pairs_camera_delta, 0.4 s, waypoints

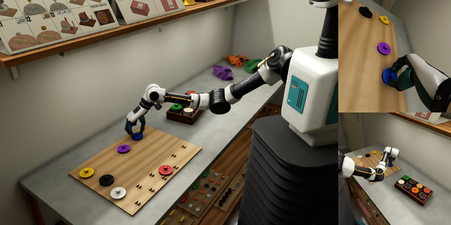R -160 100 1353, 1 87 50, -91 22 -36, 27, tips 15 26 124, 24 68 125, 7 68 125, -10 40 66, -21 39 60. Base. Camera 792, -1 -87 -50

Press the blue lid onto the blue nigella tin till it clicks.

position x=+0 y=+2 z=+1 rotation rx=+0.0 ry=+0.0 rz=+0.1 grip=-6 thumb thumb_x=+0 thumb_y=+5 thumb_z=+0 index index_x=+0 index_y=-5 index_z=+0 middle middle_x=+0 middle_y=-5 middle_z=+0 ring ring_x=+0 ring_y=+0 ring_z=-1 little little_x=+0 little_y=+0 little_z=+0 | base forward=+0 left=+0 turn_left=+0.0
